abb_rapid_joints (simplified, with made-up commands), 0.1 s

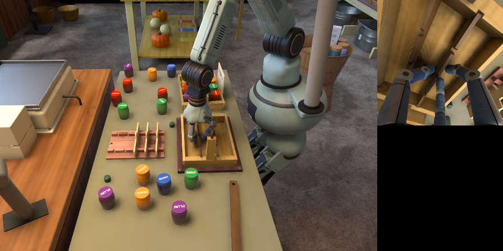R joints -39 27 116 -8 33 46, 316 278 34, -3 0 -100, 100 -1 -3, 25, tips 0 -21 147, 18 10 147, -17 10 147. Torso joints 268. Base. Camera 388 1062 715, -4 -78 -63, -100 4 1
MoveAbsJ [-38.9,27.3,115.6,-8.0,32.5,46.2], v10, fine, tool0;
g_MoveTo 24.8;
Set_thumb [0.0,-21.1,146.6];
Set_index [17.7,10.0,146.8];
Set_middle [-17.0,10.2,146.7];
Set_torso [268.4];
Set_base [0.0,0.0,0.0];

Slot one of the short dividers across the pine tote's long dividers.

MoveAbsJ [-39.0,25.9,115.5,-7.7,34.0,45.8], v60, fine, tool0;
g_MoveTo 25.1;
Set_index [17.8,10.8,146.9];
Set_middle [-17.0,10.1,146.9];
